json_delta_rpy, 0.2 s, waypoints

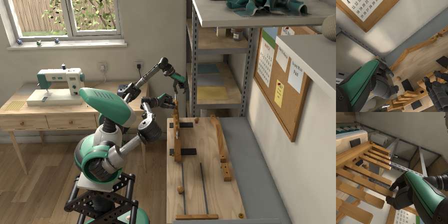R 434 311 263, 94 1 -35, -1 100 -1, 8, tips 15 30 124, 16 60 126, 6 45 63, -10 43 56, -22 41 51. L 472 411 308, -1 0 -100, -100 1 1, 16, tips 15 -25 125, 16 -69 125, 6 -43 74, -10 -40 66, -21 -39 60. Base. Camera 420 -1266 1185, -2 85 -52, 100 0 -3

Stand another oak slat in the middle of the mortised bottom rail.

{"right": {"position": {"x": 0.0, "y": -0.1, "z": -4.0}, "grip": 0.00, "thumb": {"thumb_x": 0.8, "thumb_y": 10.4, "thumb_z": -2.7}, "index": {"index_x": 2.1, "index_y": -10.6, "index_z": -3.2}, "middle": {"middle_x": -0.1, "middle_y": -0.5, "middle_z": 0.2}, "ring": {"ring_x": -0.2, "ring_y": 0.2, "ring_z": -0.3}, "little": {"little_x": 0.4, "little_y": 0.0, "little_z": -0.1}}, "left": {"position": {"x": 0.1, "y": -0.2, "z": 0.1}, "grip": 0.17, "thumb": {"thumb_x": 0.1, "thumb_y": 0.5, "thumb_z": -0.5}, "index": {"index_x": -0.1, "index_y": -0.1, "index_z": 0.0}, "middle": {"middle_x": -0.7, "middle_y": 0.1, "middle_z": -0.2}, "ring": {"ring_x": -0.1, "ring_y": -0.1, "ring_z": 0.1}, "little": {"little_x": 0.1, "little_y": -0.7, "little_z": -0.7}}, "base": {"forward": 0.0, "left": -0.1, "turn_left": 0.0}}
